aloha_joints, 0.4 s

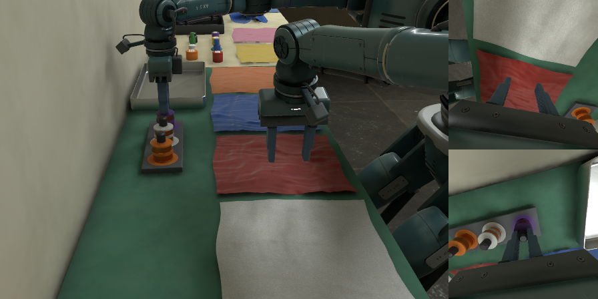R joints 87 10 -86 57 -94 91 -133, 578 -59 67, 1 0 -100, 0 -100 0, 17. L joints 106 66 -109 131 -83 74 -27, 338 210 73, 0 -17 -99, 100 1 0, 50. Torso joints 267. Base. Camera 476 939 449, -3 -89 -45, -100 4 -1
[1.848, 1.150, -1.897, 2.283, -1.451, 1.290, -0.469, 0.46, 1.524, 0.180, -1.508, 1.003, -1.643, 1.587, -2.323, 0.16, 0.267, 0.000, 0.000, 0.000]

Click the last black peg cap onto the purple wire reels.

[1.849, 1.149, -1.896, 2.280, -1.447, 1.292, -0.471, 0.46, 1.515, 0.176, -1.512, 0.994, -1.640, 1.585, -2.329, 0.00, 0.266, 0.000, 0.000, 0.000]
